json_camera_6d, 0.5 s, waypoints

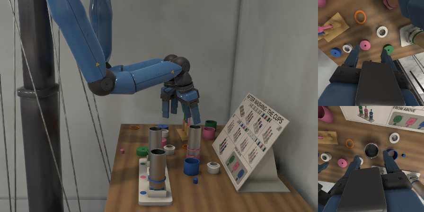R 136 49 1330, 24 90 36, 37 26 -89, 69. L 49 31 1450, -3 96 27, -51 22 -83, 65. Base. Camera 586, 3 -96 -27
{"right": {"position": [0.136, 0.049, 1.330], "rotation": [0.896, -0.349, 0.275, 0.374, 0.259, -0.891], "gripper": 0.069}, "left": {"position": [0.049, 0.031, 1.450], "rotation": [0.859, 0.163, -0.486, -0.511, 0.218, -0.831], "gripper": 0.065}, "base": [0.000, 0.000, 0.000]}

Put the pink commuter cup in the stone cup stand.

{"right": {"position": [0.151, 0.096, 1.348], "rotation": [0.892, -0.353, 0.282, 0.382, 0.259, -0.887], "gripper": 0.069}, "left": {"position": [0.048, 0.031, 1.449], "rotation": [0.859, 0.162, -0.485, -0.511, 0.218, -0.831], "gripper": 0.065}, "base": [0.000, 0.000, 0.000]}
